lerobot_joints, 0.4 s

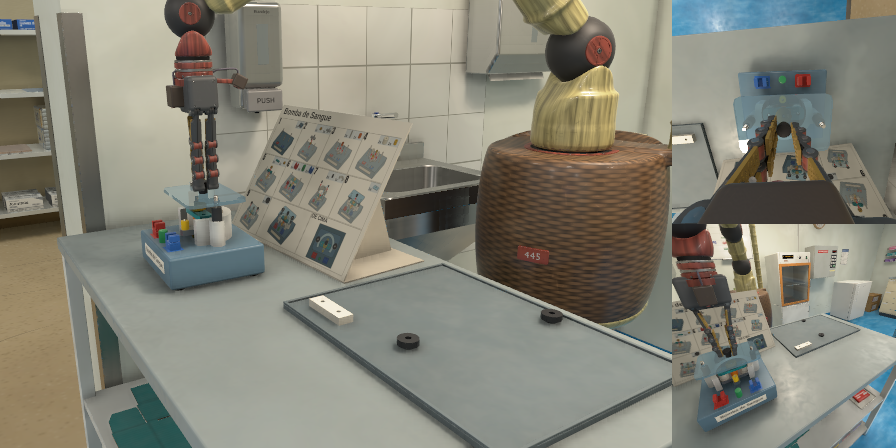R joints 39 41 19 61 0 59 -17, 604 -471 169, -1 0 -100, -38 -92 0, 22. Torso joints 313. Camera 1337 393 401, -76 -58 -28, -61 79 0
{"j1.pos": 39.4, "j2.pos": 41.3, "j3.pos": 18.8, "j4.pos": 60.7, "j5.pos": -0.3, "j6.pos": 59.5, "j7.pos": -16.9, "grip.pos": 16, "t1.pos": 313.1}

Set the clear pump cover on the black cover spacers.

{"j1.pos": 39.4, "j2.pos": 41.6, "j3.pos": 19.1, "j4.pos": 60.7, "j5.pos": -0.3, "j6.pos": 58.9, "j7.pos": -16.9, "grip.pos": 9, "t1.pos": 313.2}
